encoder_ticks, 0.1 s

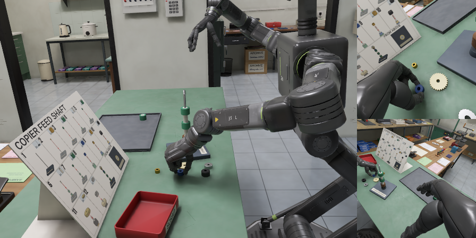R joints 121 71 -80 118 115 -72 39, 375 -192 338, -16 39 -91, 92 39 0, 96, tips 15 -12 123, 21 106 124, 4 106 125, -13 107 122, -28 104 102. L joints 98 74 -113 115 61 -37 51, 463 295 20, -2 -18 -98, -99 13 0, 7, tips 15 -32 124, 16 -62 125, 7 -46 63, -10 -43 56, -22 -42 51. Torso joints 252. Base. Camera 364 1199 540, 10 -93 -35, -99 -8 -6
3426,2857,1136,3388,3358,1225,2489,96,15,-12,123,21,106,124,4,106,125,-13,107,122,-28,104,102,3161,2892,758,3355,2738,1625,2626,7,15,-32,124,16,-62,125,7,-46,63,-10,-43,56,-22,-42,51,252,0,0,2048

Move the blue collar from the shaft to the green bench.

3426,2856,1136,3388,3358,1225,2488,96,15,-12,123,21,106,124,4,106,125,-13,107,122,-28,104,102,3152,2890,758,3354,2723,1631,2637,0,15,-33,124,16,-61,125,7,-45,63,-10,-43,56,-22,-42,51,252,0,0,2048
